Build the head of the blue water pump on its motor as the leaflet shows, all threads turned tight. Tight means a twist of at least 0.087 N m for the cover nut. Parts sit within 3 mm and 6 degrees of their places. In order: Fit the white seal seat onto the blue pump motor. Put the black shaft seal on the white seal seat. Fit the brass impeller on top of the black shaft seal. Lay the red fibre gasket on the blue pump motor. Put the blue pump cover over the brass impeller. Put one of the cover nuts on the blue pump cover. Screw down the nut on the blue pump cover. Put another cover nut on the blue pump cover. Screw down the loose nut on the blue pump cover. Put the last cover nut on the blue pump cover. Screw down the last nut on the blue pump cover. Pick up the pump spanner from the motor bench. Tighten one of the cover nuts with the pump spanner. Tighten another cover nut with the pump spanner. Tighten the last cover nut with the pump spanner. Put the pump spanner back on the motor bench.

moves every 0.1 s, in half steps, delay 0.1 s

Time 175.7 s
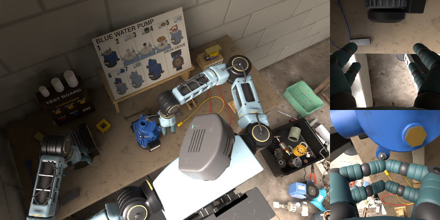C563 R515756357500600500496500600000t519495607i519507608m481506608r481494608e581697394 L426742311500600500588500548086t519551631i519449631m481449631r481551632e427705236

R483500462500638500500t500501499
R488500469500596500500t500500499i500496496m500496496
R498500479500544500500t500501499i500495496
R511500498500470500500t500502499
R521500518501410498500m500495497
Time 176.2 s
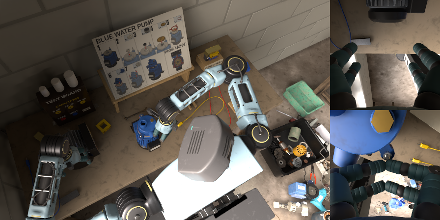C563 R513756351499600500554500584000t519495607i519507608m481506607r481494608e577696393 L425743311500600500588500548086t519551631i519449631m481449631r481551632e427705236

R521500535501372498500i500494497r500505497e535502506
R512500544500360500500t500503499e534502505
R497498548500356500500e516504502
R485498541500364500500m500494497r500506497e504504501
R481500523501404498500t500501499i500497497m500497498r500503498
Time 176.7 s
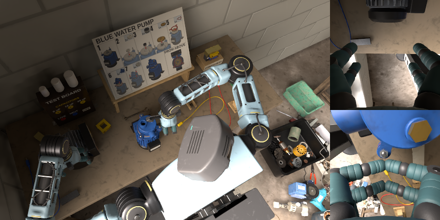C563 R515756360500600500463500593000t519495608i519506608m481506608r481494608e583697394 L425743311500600500588500548086t519551631i519449631m481449631r481551632e427705236

R484500501500458500500t500500501i500499499m500499499r500501499
R497498480500532500500m500499499
R507500470502592501500t500501500i500498498m500498498r500502498
R507502463502628501500t500501498i500495496m500496496r500504496
R501500458500642500500t500501498m500495496r500505496e482494497
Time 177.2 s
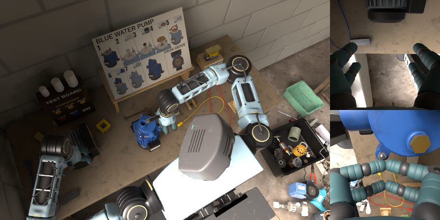C563 R514756359500600500465500594000t519495607i519507609m481506608r481494608e582697394 L426742311500600500588500548086t519551631i519449631m481449631r481551632e427705236

R491500458500646500500t500499500i500497497m500497498r500503498e474490495
R483498462500638500500t500500499i500496497m500496497r500504497
R487500468500598500500
R497500478500544500500t500501499i500496497
R511500498500468500500i500494496
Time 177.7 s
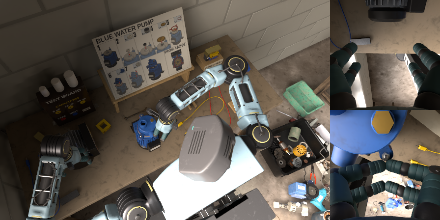C563 R513756352500600501554500584000t519494606i519508608m481506608r481494608e578696393 L426743311500600500588500548086t519551631i519449631m481449631r481551632e427705236

R521500518500410500500t500502500
R523500537501372498500i500495497m500495497r500505497
R514500545501360498500t500503499i500495497e529506504
R497498548501356498500t500503499e518502503
R485498541500364500500e503498500
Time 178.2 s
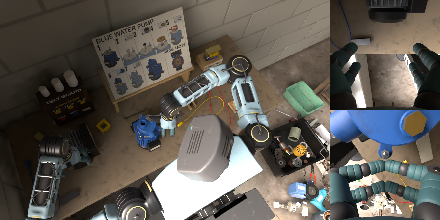C563 R516756358500600501484499599000t519494607i519506608m481506608r481494608e582697394 L425743311500600500588500548086t519551631i519449631m481449631r481551632e427705236

R480500520500404500500t500501500i500497498m500497498r500503498e493500500
R483500500500458500500t500500501i500499500m500499500r500501500
R498500483500532500500t500499501
R509500472500592500500t500499500i500498498m500498499r500502499
R507500463500628500500t500501499i500495496m500496497r500504497
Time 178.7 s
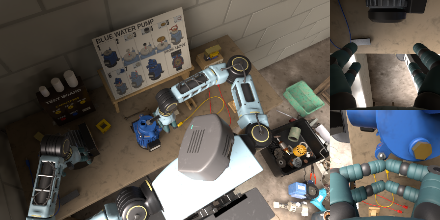C563 R513756361500600500448500586000t519494608i519507609m481507609r481494609e582697394 L426743311500600500588500548086t519551631i519449631m481449631r481551632e427705236

R501500458500642500500t500502499m500495496r500505496
R491500458500646500500t500501499i500495496e474490495
R483500462500638500500i500496496r500504496
R487500468500598500500m500496496
R497500478500544500500m500497497r500503497
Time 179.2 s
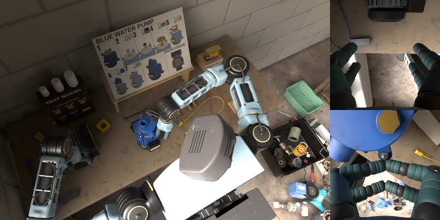C563 R514756353499600500546500589000t519495607i519507608m481506608r481494608e579696393 L426742311500600500588500548086t519551631i519449631m481449631r481551632e427705236

R511500498501468498500m500496497r500504497
R521500518501410498500i500494496
R521500535500372500500t500502499m500495497r500505497
R512498544500360500500i500495497e534502505
R497498548500356500500i500495497
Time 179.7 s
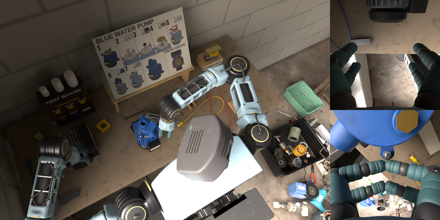C563 R516756356500600500495500600000t519494607i519506607m481506607r481494608e582697394 L425743311500600500588500548086t519551631i519449631m481449631r481551632e427705236

R485498544501364498500
R486500529501404498500t500500501i500499500m500499500r500501500
hold
R500500503502484501500t500500501
Rm500499499r500501499
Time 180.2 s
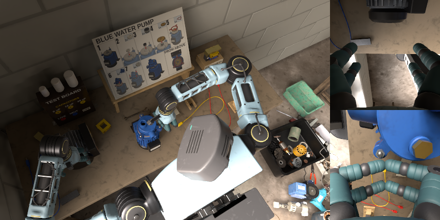C563 R513756362500600500436500577000t519494608i519507609m481507608r481494609e583698394 L425743311500600500588500548086t519551631i519449631m481449631r481551632e427705236

R504498498
hold
R499498492
R495498484497508500500
R501498476497548500500
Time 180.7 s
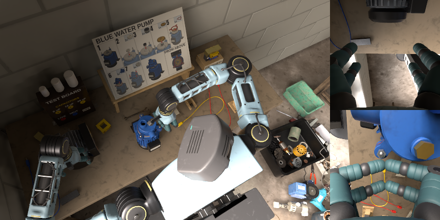C563 R513756362500600501436499577000t519494608i519507609m481507608r481493608e583698394 L425743311500600500588500548086t519551631i519449631m481449631r481551632e427705236

R509500472497596500500e496494499
R509500464500628500500t500502499i500496497m500496498r500504498e491490498
R501500461500640500500t500503498i500494496m500495496r500505496e481492496
R491498461500644500500t500502498m500495496r500505496e478492496
R485498464500638500500i500495495
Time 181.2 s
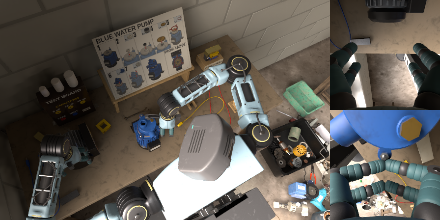C563 R515756356500600500508500600000t519495608i519506609m481506608r481494608e581697394 L426742311500600500588500548086t519551631i519449631m481449631r481551632e427705236

R490498470498598499500i500495496
R498498479498542499500m500495497r500505497
R512500497500468500500t500502499i500493495
R521500518502408501500
R521500538502372501500t500503499i500494496e535506506
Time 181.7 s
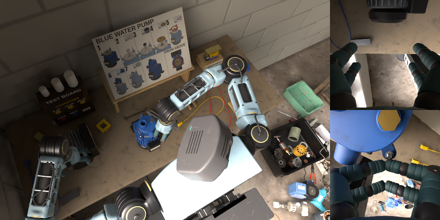C563 R514756352500600500544500590000t519495607i519506608m481506608r481494608e578696393 L425743311500600500588500548086t519551631i519449631m481449631r481551632e427705236

R513500547500360500500m500494497r500506497e529504504
R497500548500358500500e516502502
R485500541500364500500
R480498520500404500500t500500501i500498499m500499499r500501499
R486498499500458500500i500499499
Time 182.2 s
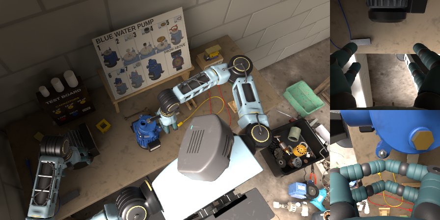C563 R514756361500600499447500585000t519495608i519506609m481506609r481494609e583697394 L425743311500600500588500548086t519551631i519449631m481449631r481551632e427705236

R499500482502532501500
R509500472502592501500t500501499i500497498m500498498r500502498
R507500463500628500500t500502498i500495496m500495496r500505496e491490498
R501500461500642500500t500502498i500494495
R491498461500646500500m500495496r500505496
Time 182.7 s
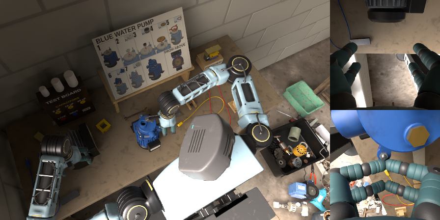C563 R515756357500600500486500599000t519495608i519507609m481506608r481494608e582697394 L426743311500600500588500548086t519551631i519449631m481449631r481551632e427705236

R485498464498638499500
R488498469498598499500t500501498i500496496m500496496r500504496
R498500479500542500500i500495496m500496497
R512500497500468500500t500502499m500495497r500505497
R521500518500410500500i500494496e531498505
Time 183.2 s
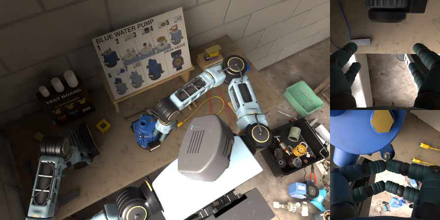C563 R513756351500600500554500584000t519495607i519507608m481506608r481494608e577696393 L425743311500600500588500548086t519551631i519449631m481449631r481551632e427705236

R523498537500374500500i500494496
R514498545500360500500
R497500548502356501500t500503499
R485500541502364501500m500494497r500506497
R479500522502404501500t500501500i500496498m500497498r500504498
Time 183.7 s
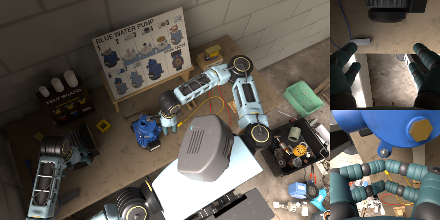C563 R515756360500600500463500593000t519495608i519506608m481506608r481494608e583697394 L425743311500600500588500548086t519551631i519449631m481449631r481551632e427705236

R484500498500458500500t500499500i500499499m500499499r500501499
R499500482500532500500e487490498
R509500472500592500500m500499499r500501499
R507498463500628500500t500501499i500496497m500497497r500503497
R501498458500642500500t500501500i500497498m500497498r500503498
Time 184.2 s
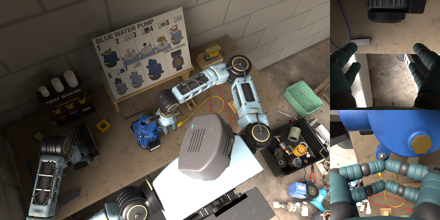C563 R514756359500600500465500594000t519494607i519507609m481507609r481494609e582697394 L426743311500600500588500548086t519551631i519449631m481449631r481551632e427705236

R491498458500646500500t500501500i500496497m500496497r500504497
R485498464500638500500t500502499i500495496m500495497r500505497e468492493
R489500472500598500500t500502498r500504496e476490495
R498500479500542500500r500505496
R512500497500468500500
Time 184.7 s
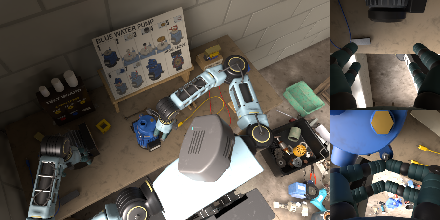C563 R513756352499600500554500584000t519495607i519508609m481506608r481494608e578696393 L426743311500600500588500548086t519551631i519449631m481449631r481551632e427705236

R521498518500410500500t500502499i500493496m500495497
R521498535500374500500
R514500545500360500500e534506505
R498500546500356500500t500503499r500506497e516502502
R485500541500364500500i500494496m500494497
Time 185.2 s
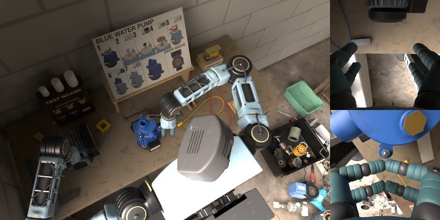C563 R516756357499600500484500599000t519494607i519506609m481506608r481494608e583697394 L425743311500600500588500548086t519551631i519449631m481449631r481551632e427705236

R479500522502404501500t500502499i500496497m500497498r500504498
R483500500502458501500t500500501i500499499m500499499r500501499
R498498483502532501500
R509498472500592500500t500500499i500498498m500498498r500502498
R507500463500628500500t500502498i500495496m500496496r500504496e491490498
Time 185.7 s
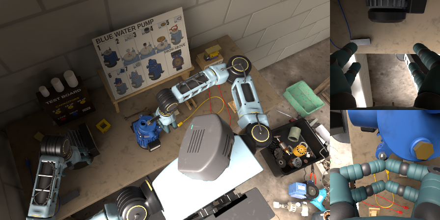C563 R514756360499600500456500590000t519494608i519507609m481507609r481494609e582698394 L426743311500600500588500548086t519551631i519449631m481449631r481551632e427705236

R501500458500642500500t500501499i500496497m500497498r500503498
R491498461500646500500t500501499i500495496m500496497r500504497
R483498462498638499500m500496497r500504497
R488498469498598499500
R498500479500544500500
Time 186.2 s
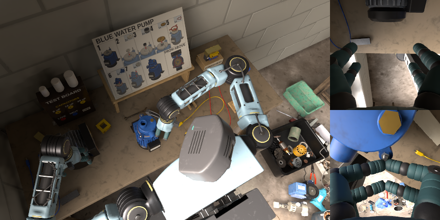C563 R514756353499600500546500589000t519494607i519507609m481506608r481494608e579696393 L426742311500600500588500548086t519551631i519449631m481449631r481551632e427705236

R512500497500468500500t500502499m500495497r500505497
R521500518500410500500i500494496e525502503
R521498535500374500500e534504505
R514500545500360500500t500503499i500494496m500495497e534502505
R499500549502356501500e520506503
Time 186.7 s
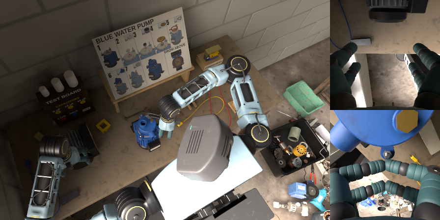C563 R515756355500600499506501600000t519494607i519506608m481506608r481494608e581697394 L425743311500600500588500548086t519551631i519449631m481449631r481551632e427704236

R486500542502364501500r500506496e504506501
R484498528502404501500t500501499i500496497m500497498r500503498
Rt500499500i500499499m500499499r500501499
R500498503500484500500
Rm500499499r500501499
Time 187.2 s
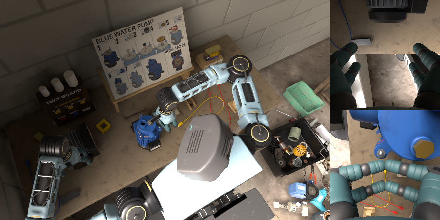C563 R513756362500600500436500577000t519493608i519507609m481507608r481494608e583698394 L425743311500600500588500548086t519551631i519449631m481449631r481551632e427705236

hold
R503500500
R501500498
R496500492502500501500t500501500
R494502485503508500500
R501502478503548500500
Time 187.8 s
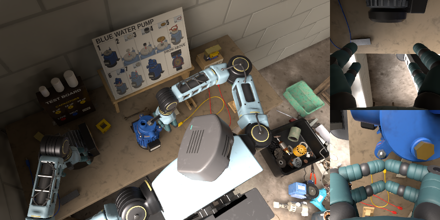C563 R513756362500600500436500577000t519493608i519507609m481507608r481494608e583698394 L425743311500600500588500548086t519551631i519449631m481449631r481551632e427705236

R507500473500594500500
R506500465500628500500t500502499i500496497m500497497r500503497e493492500
R500500460500642500500t500503498i500494495m500495496r500505496
R491500461500644500500
R483500465500636500500t500502499i500495496
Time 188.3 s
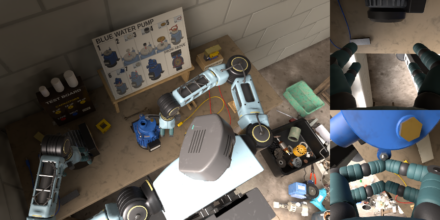C563 R515757356500600500508500600000t519495607i519506608m481506607r481494608e581697394 L426742311500600500588500548086t519551631i519449631m481449631r481551632e427705236

R489500472500596500500
R498500479500542500500i500494496m500495497r500505497
R511500498500468500500t500502499
R520500517500410500500e531498505
R521500535500374500500
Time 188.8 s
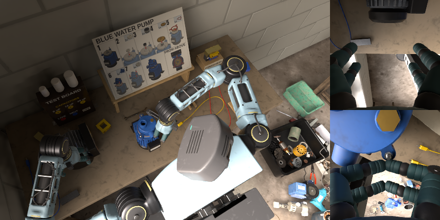C563 R514757352500600501544500590000t519495607i519506608m481506607r481494608e578697393 L425743311500600500588500548086t519551631i519449631m481449631r481551632e427705236

R511498546500360500500t500503499m500494497
R499498549501356498500i500494496r500506497
R486500542501364498500e502504501
R480500520500404500500t500501499i500496497m500497498r500504498
R483500500500458500500t500499500i500498499m500499499r500501499
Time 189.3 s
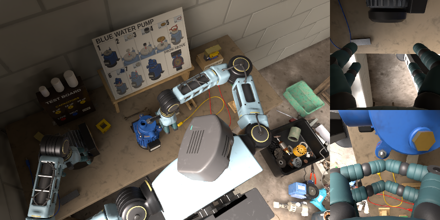C563 R514757361500600500447500585000t519495608i519506609m481506608r481494609e583698394 L425743311500600500588500548086t519551631i519449631m481449631r481551632e427705236

R497500480500532500500i500499499
R509500472502592501500i500498498m500498498r500502498
R507500463502628501500t500502499i500495496m500496496r500504496e491492498
R501500458500642500500t500502499m500495496r500505496
R490500460500646500500i500495496
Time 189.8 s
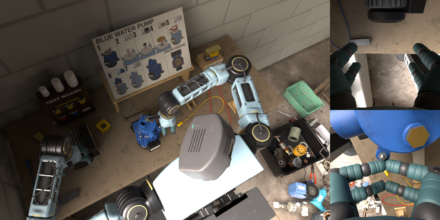C563 R515757358500600500486499599000t519495607i519507608m481506608r481494608e582697394 L426743311500600500588500548086t519551631i519449631m481449631r481551632e427705236

R483498462500638500500t500501499m500496497
R485498469500598500500t500500499i500496496r500504497
R498500479500542500500t500501499i500495496
R511500498500468500500t500502499r500505497
R521500518500410500500i500493496m500495497e531498505
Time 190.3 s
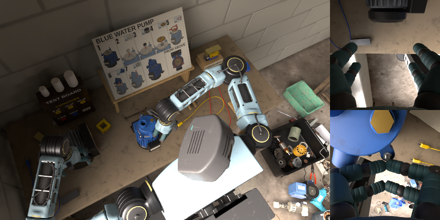C563 R513757352500600501550500586000t519495607i519507608m481506608r481494608e578697393 L425743311500600500588500548086t519551631i519449631m481449631r481551632e427705236

R521498535500374500500
R512498544500360500500
R497500548501356498500t500503499
R486500542501364498500m500494497r500506496
R481500523501404498500t500501500i500496498m500497498r500503498e488500499
